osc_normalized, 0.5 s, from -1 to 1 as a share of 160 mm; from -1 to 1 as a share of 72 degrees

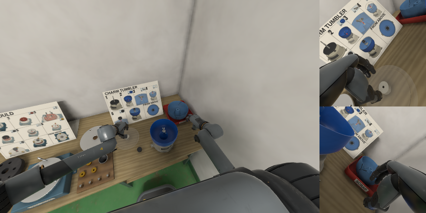R 468 -335 117, 30 -8 -95, 94 17 28, 46, tips 17 15 123, 26 78 124, 6 78 124, -13 40 67. L 533 131 88, -1 0 -100, -96 29 1, 47, tips 17 -15 124, 26 -78 125, 6 -79 125, -13 -40 67. Base. Head -14 49. Camera 126 -20 771, 64 -16 -75, -25 -97 0

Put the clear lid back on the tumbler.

[0.000, 0.000, 0.000, 0.000, 0.000, 0.000, 0.04, 0.000, 0.000, 0.000, 0.000, 0.000, 0.000, 0.000, 0.000, 0.000, 0.000, 0.000, 0.000, 0.001, -0.006, -0.081, 0.000, 0.000, 0.000, 0.02, 0.000, 0.000, 0.000, 0.000, 0.000, 0.000, 0.000, 0.000, 0.000, 0.000, 0.000, 0.000, 0.000, 0.000, 0.000, 0.000, 0.000]
